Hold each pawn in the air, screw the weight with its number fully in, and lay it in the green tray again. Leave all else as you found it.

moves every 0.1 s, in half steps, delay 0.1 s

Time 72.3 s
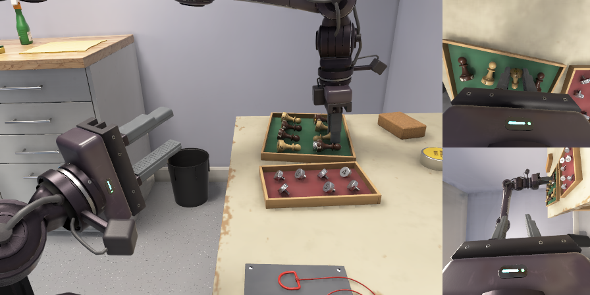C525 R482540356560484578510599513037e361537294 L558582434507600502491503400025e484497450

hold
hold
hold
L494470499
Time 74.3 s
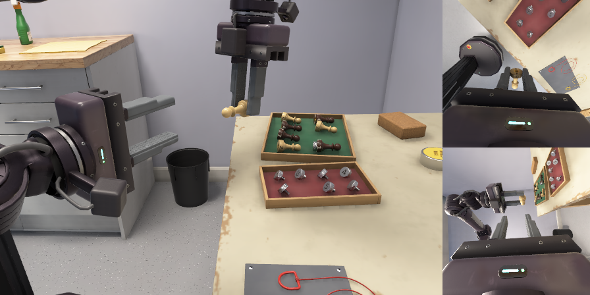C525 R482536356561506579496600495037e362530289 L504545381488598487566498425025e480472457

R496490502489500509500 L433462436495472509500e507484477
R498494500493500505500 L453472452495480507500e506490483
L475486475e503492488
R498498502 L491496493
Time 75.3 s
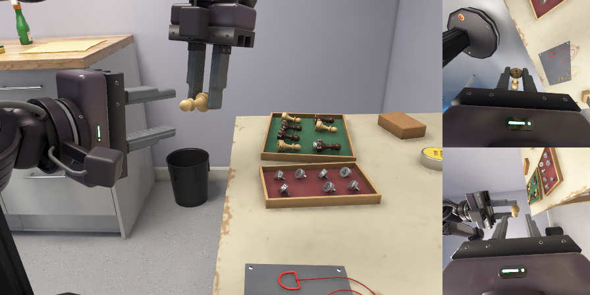C525 R482535356560516578490599488037e364524286 L491538369485597481579500439025e481469453

hold
R500498504
R508498517
R521500531500502500500
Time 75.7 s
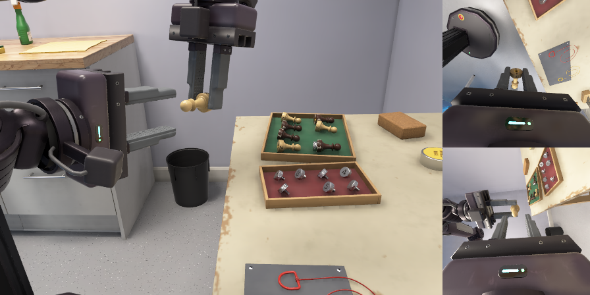C525 R482535356560516578490599488037e364524286 L492538368485597481579500439025e481469453

R530502540
R531504544
R528504539
R521504531
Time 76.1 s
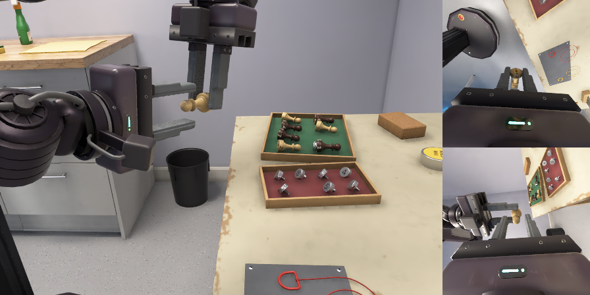C525 R488535365561516578490599488037e371525291 L492538369485597481579500439025e481469453

R512502520 L496498500
R503500508500500500462
R500500502
hold
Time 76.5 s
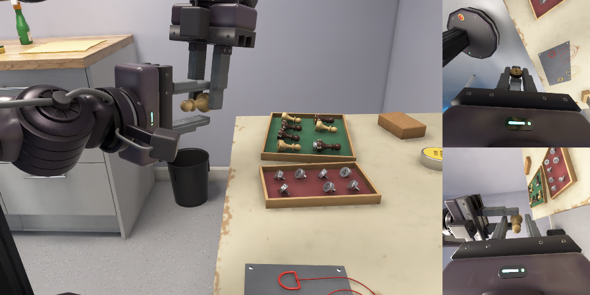C525 R492536369561516578490599488037e375525294 L492538369485597481579500439025e481469453

hold
hold
hold
hold
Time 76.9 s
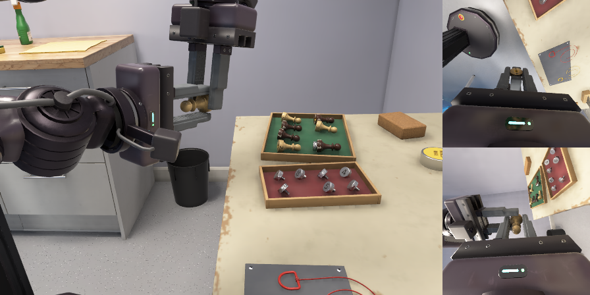C525 R492536369561516578490599488026e376525295 L492538369485597481579500439025e481469453

hold
L498498500500498500512
hold
hold
hold
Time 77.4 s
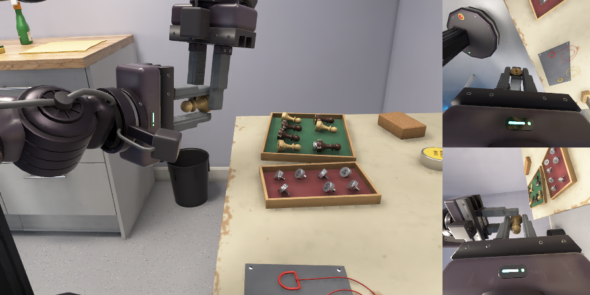C525 R492537369561516578490599488026e376525295 L492538368485597481579500439025e481469453

hold
hold
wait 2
L510500519
L526504539500502498500
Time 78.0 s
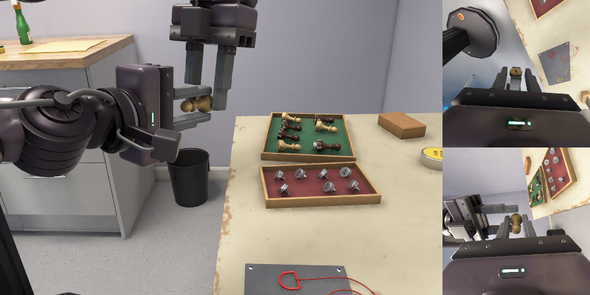C525 R492537369561516578490599488026e376525295 L492538369485597481580500439037e481469453

L537516543503508494500
R496498502498500498500 L544530539506516487491
R496498500495500491500 L552550538510528479500
R496498498486500480500 L564566542515538472500
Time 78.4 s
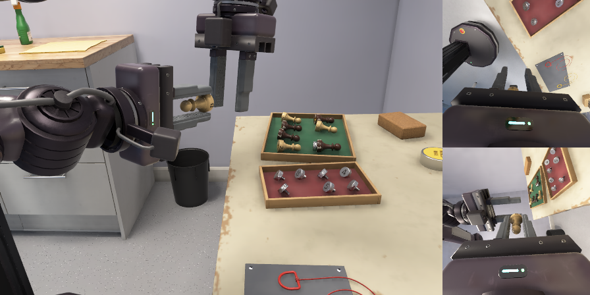C525 R492537370561516578491599487026e376525294 L502543378490598485574497432037e480472456

R498498500470500460500 L569574544518542468500e508502483
R498498502457500441500 L571574547518542468500e505504491
R496498502452500432500 L571574547516542468500e507524495
R496498500452500430500 L567572544516540468500e506538503
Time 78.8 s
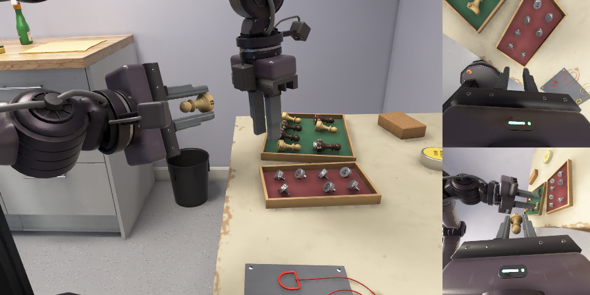C525 R492537370566513574525589462026e374524292 L518560388510599498547493412028e481473455

R496498500450500430500 L554558537513532473500e504532502
R496498502450500428500 L537538525510524481500e502522502
R496498500450500428500 L519516512e502516500
R496498498448500427500 L504504502500504496500
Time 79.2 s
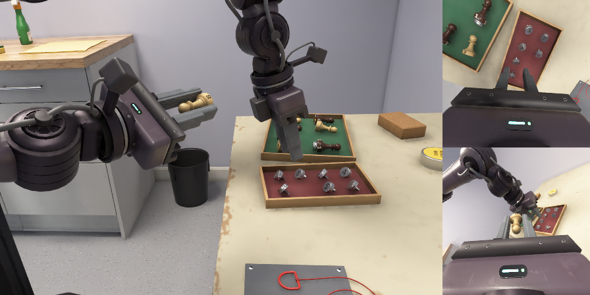C525 R492537370570503571563544436026e373523290 L529572395526596503526496403028e481480456

R498498500448500429500
R498498502450500430500 L496498500
R496498502450500430500
R496498500450500430500
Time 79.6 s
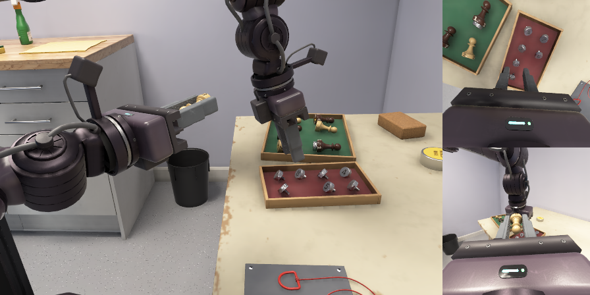C525 R492536369569493572569479431026e375520290 L529572395527596503525496403028e481481457

R498498500450500428500
R498498502450498432500
R496498502460500445500
R496498500472500461500
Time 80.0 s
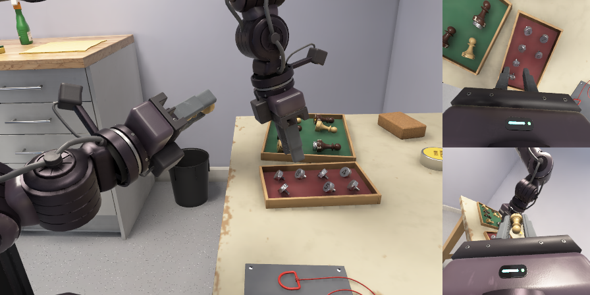C525 R492536369563486576544425450026e379517292 L529572395527596502525496403028e481481457

R496498500484500478500
hold
hold
hold
L502516500
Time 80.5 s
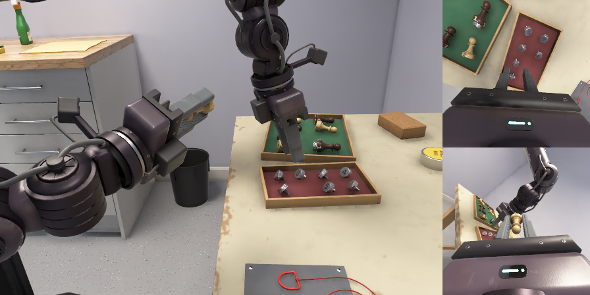C525 R492536369561485578532415458026e381515293 L529572395527596502525496403028e481481457

L508536501e510514483
L510544503e508518487
L510540503e508518487
L506526501500502498500e505510489
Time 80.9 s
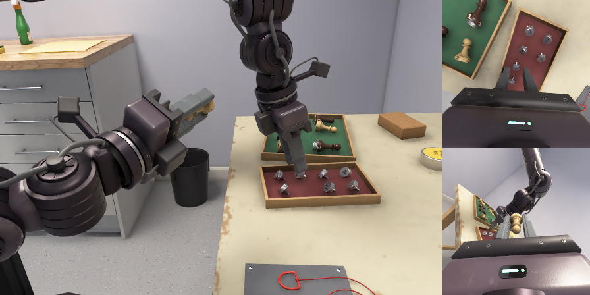C525 R492536369561485578533416458026e381515293 L531579395527596503525496403028e482483455

R496498500 L500510500500502498471e505504491
L498502500e505504493
hold
hold
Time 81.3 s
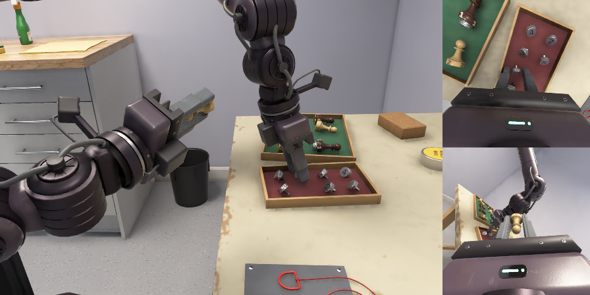C525 R492536369561485578533415458026e381515293 L532583395527596503524496403028e483485454

hold
hold
hold
hold
L496474500
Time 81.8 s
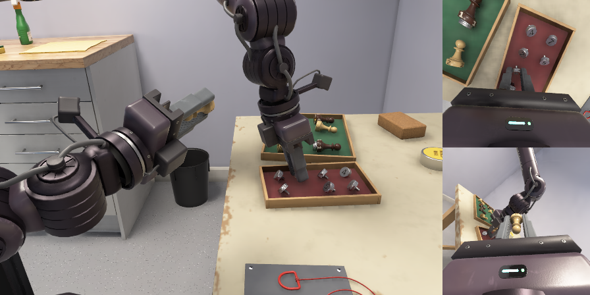C525 R492537369561485578533416458026e381516293 L532583395527596503524496403018e483485454

L494452499498506500500
L485446494494524497500
L475450489491546493500
L466450482487564488500
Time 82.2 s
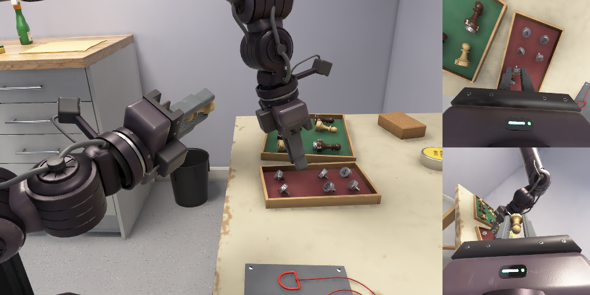C525 R492537369561485578533416458026e381516293 L531575394528596498516494402018e480485459

L460452479485576488500
L460452479485580488500
L460452477483580488500
L458454477483580488500e457526537
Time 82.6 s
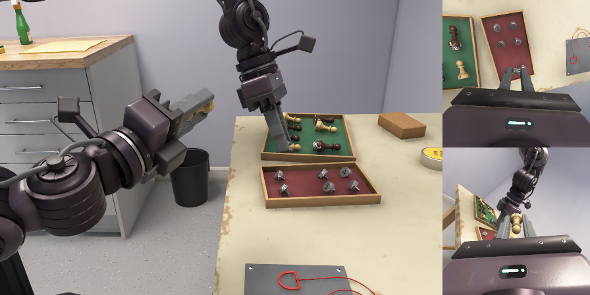C525 R492536370561485578533415458026e381516293 L523565390529592473462485409018e469489474

L458454479483580488500
L458452477483582488500
L458454479483582488500
L458454479483582488500
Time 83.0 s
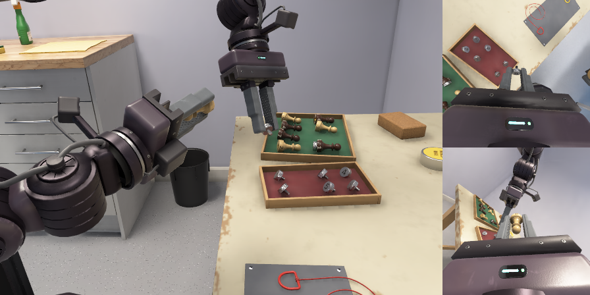C525 R492536369561485578533416458026e381516293 L514555385512585448415481450018e461494481

L460454479486580486500
L458452477486580486500
L458452477483580488500
L460454479485578488500
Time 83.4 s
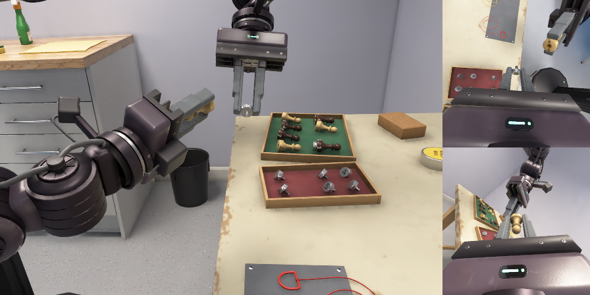C525 R492537369561485578533416458026e381516293 L506544381484578439401489511018e465491478

L462458481487570488500
L468472480491548493500
L476486483494526497500
L483496488
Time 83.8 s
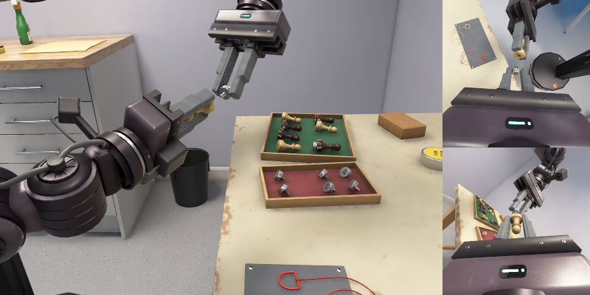C525 R492537369561485578533416458026e381516293 L498536376461574445418499558018e473486469

L489500493
hold
hold
L498498500
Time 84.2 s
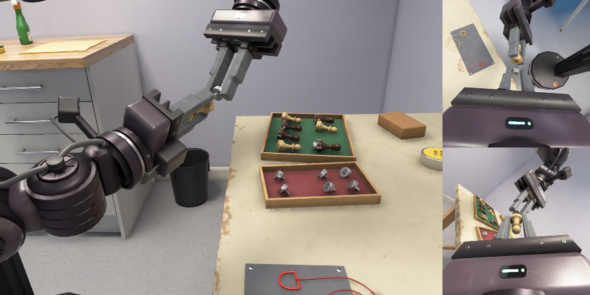C525 R492537369561485578533415458026e381516293 L496536374459574446421500561018e474485468

L498498500500502500500
hold
L496498500
hold
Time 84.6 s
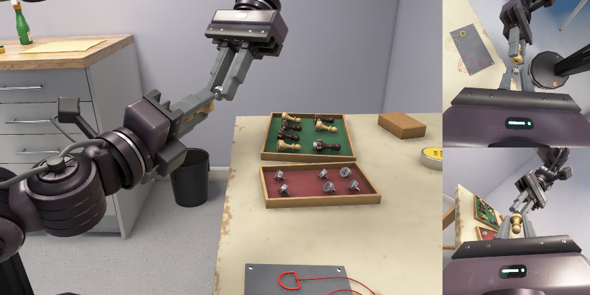C525 R492537369561485578533416458026e381516293 L496536374458573447421500562018e475485468

L493500493
L487502486498502500500
L487502488
L491500493
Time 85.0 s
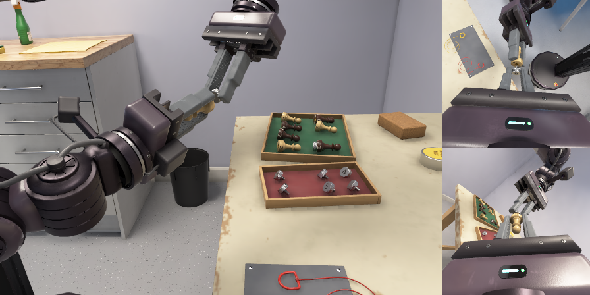C525 R492537369561485578533416458026e381516293 L495537372457573447422500563018e475485467

L493500495
L493500495
hold
R498498502505498507500 L494498497
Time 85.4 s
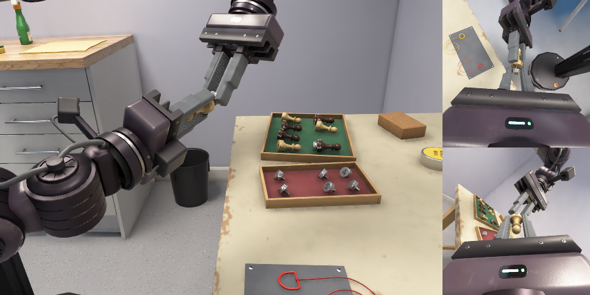C525 R492537369561485578533416458026e381516293 L494537371458573447422500563018e475485467

R498498502530492538500 L494498497
R498498502556488571500
R498498502571484585500 L494498497
R498498502572484589500
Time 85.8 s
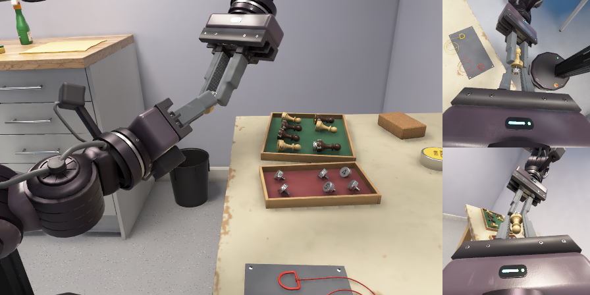C525 R492536369561484577561448441026e379519293 L494537371458573447422500562018e475485467

R498498502572484589500 L494498497
R500498504572484589500
R500498504574484589500
R498498504574484589500
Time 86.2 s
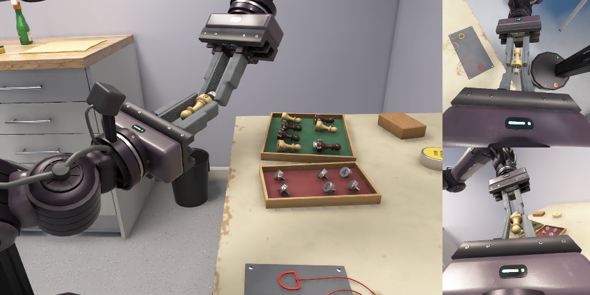C525 R492536369562484577577532444026e375527295 L494537371458573447422500563018e475485467

R498498504572484589500
R498498504572484589500e496524520
R500498504572484589500
R500500504572484589500
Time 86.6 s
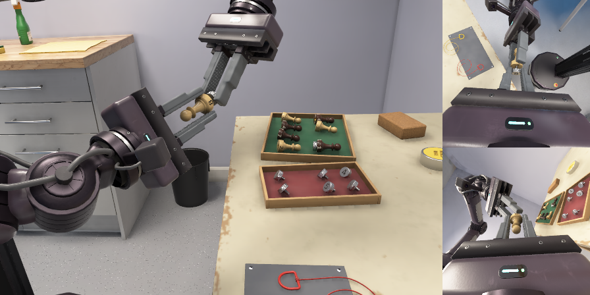C525 R492536369564485576536592488026e372533298 L494537371457573447422500563018e475485467

R498500504572484591500
R498498504572484589500
R498498504572484589500
R498498504572484589500
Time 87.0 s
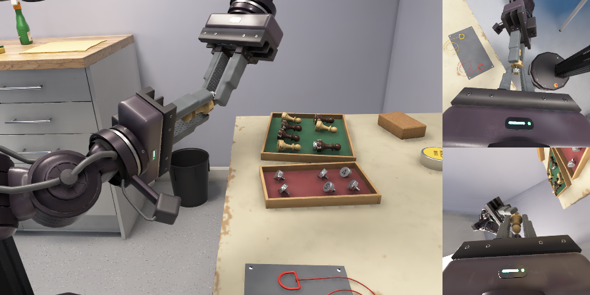C525 R492537369564487576469586541026e371539304 L494537371457573447422500563018e475485467

R498498504574484589500
R498498504574484589500
R498498504574484589500 L496498498500500502500
R498498502572484589500
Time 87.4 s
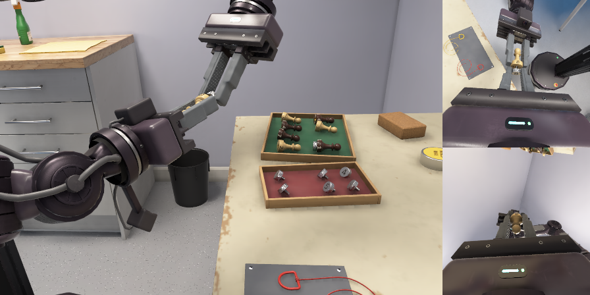C525 R492537369563488577425517564026e371544311 L494537371457573447422500563018e475485467

R498498502572484589500
R498498504574484589500
R498498504574484589500 L496498502
R498498504567486582500 L498498504
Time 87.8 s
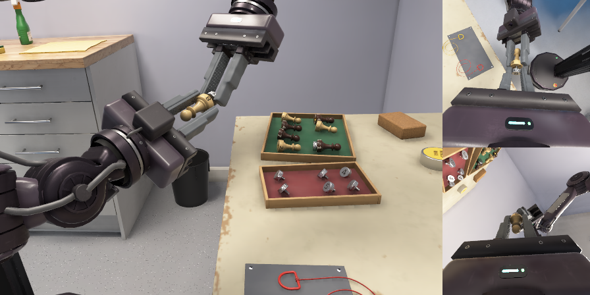C525 R492537369561487578435435540026e374546319 L494537371456573447422499563018e475485466

R498500502540492551500 L502498504
R498500500514498518500 L502498504
L502498504
hold
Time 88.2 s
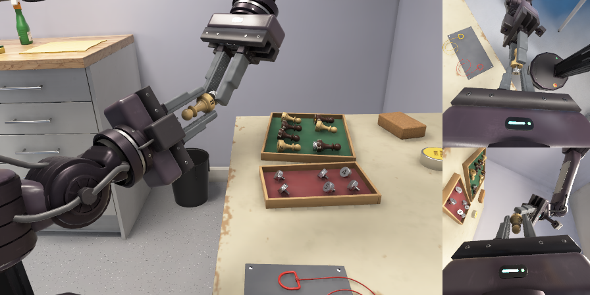C525 R492536370561486578458411517026e375547325 L494537372456573447422499563018e475485467

R496500498500500500500
hold
hold
L498496502500500498512
R495498495
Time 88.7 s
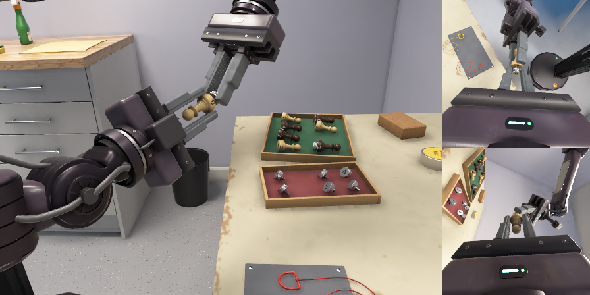C525 R493537370561486578458411517026e376547325 L495537372456573447422500563018e475485467

hold
L500498502
hold
hold
